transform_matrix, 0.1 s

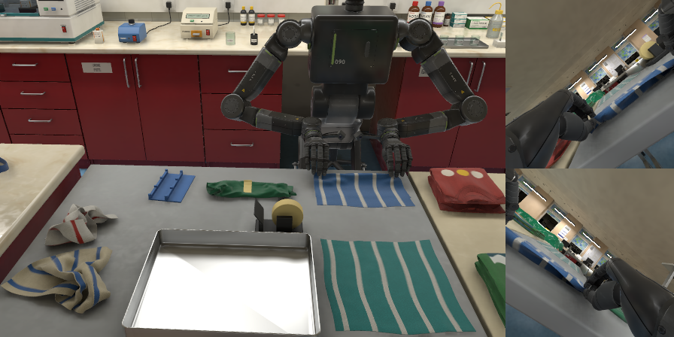R 436 -116 824, 76 1 -65, 65 6 76, 0, tips 15 44 123, 20 58 126, 4 55 124, -13 54 121, -28 55 109. L 435 103 824, 76 0 -65, -65 7 -76, 0, tips 18 -47 121, 22 -59 126, 4 -50 123, -13 -53 122, -28 -55 109. Base. Camera 1604 -273 1520, -86 -5 -51, -5 100 0
right matrix: -0.043 0.649 0.760 0.436 0.998 0.060 0.005 -0.116 -0.042 0.759 -0.650 0.824; gripper: 0.000; thumb: 0.015 0.044 0.123; index: 0.020 0.058 0.126; middle: 0.004 0.055 0.124; ring: -0.013 0.054 0.121; little: -0.028 0.055 0.109
left matrix: -0.046 -0.647 0.761 0.435 -0.997 0.073 0.002 0.103 -0.057 -0.759 -0.649 0.824; gripper: 0.000; thumb: 0.018 -0.047 0.121; index: 0.022 -0.059 0.126; middle: 0.004 -0.050 0.123; ring: -0.013 -0.053 0.122; little: -0.028 -0.055 0.109
base: 0.000 0.000 0.000

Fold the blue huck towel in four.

right gripper: 0.010; thumb: 0.015 0.033 0.124; index: 0.021 0.059 0.125; middle: 0.004 0.059 0.125; ring: -0.013 0.059 0.121; little: -0.028 0.061 0.109
left matrix: -0.046 -0.647 0.761 0.435 -0.997 0.073 0.002 0.103 -0.056 -0.759 -0.648 0.824; gripper: 0.011; thumb: 0.014 -0.033 0.124; index: 0.021 -0.059 0.125; middle: 0.004 -0.060 0.125; ring: -0.013 -0.059 0.122; little: -0.028 -0.061 0.109
